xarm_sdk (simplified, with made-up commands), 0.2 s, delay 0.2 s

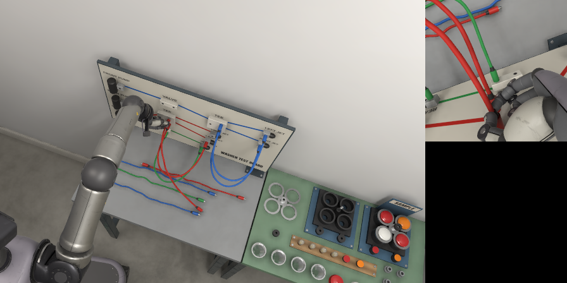R 604 -329 241, 23 -85 -47, 11 50 -86, 0, tips 15 31 90, 16 46 92, 5 38 52, -9 36 47. Base. Camera -22 -455 1443, 45 -3 -89, 15 -98 11
arm.set_servo_cartesian([604.4, -328.9, 240.7, -118.4, 11.9, -171.2])
arm.set_gripper_position(0)
arm.move_thumb(15.0, 30.7, 90.3)
arm.move_index(16.1, 45.7, 91.8)
arm.move_middle(5.4, 37.7, 52.2)
arm.move_ring(-8.6, 35.9, 46.9)
base.move(0.0, 0.0, 0.0)

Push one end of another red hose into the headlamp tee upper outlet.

arm.set_servo_cartesian([609.8, -329.3, 240.7, -118.3, 12.0, -171.0])
arm.set_gripper_position(2)
arm.move_thumb(16.3, 45.7, 81.3)
arm.move_index(18.8, 32.0, 82.0)
arm.move_ring(-8.5, 36.0, 46.8)
base.move(0.2, 0.0, 0.0)
